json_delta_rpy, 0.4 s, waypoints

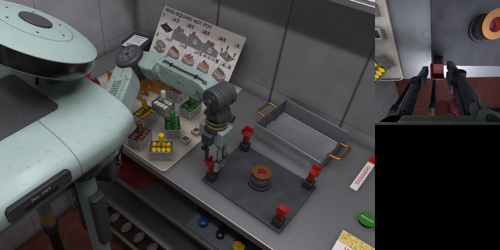R 510 -189 106, 0 -1 -100, -2 -100 1, 41. Base. Camera -165 -602 945, 59 45 -66, 64 -77 4

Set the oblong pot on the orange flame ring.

{"arm": {"position": {"x": 65.4, "y": -31.5, "z": 36.9}, "rotation": {"roll": 0.2, "pitch": -0.1, "yaw": 21.3}}, "base": {"forward": -0.1, "left": -0.1, "turn_left": 0.0}}
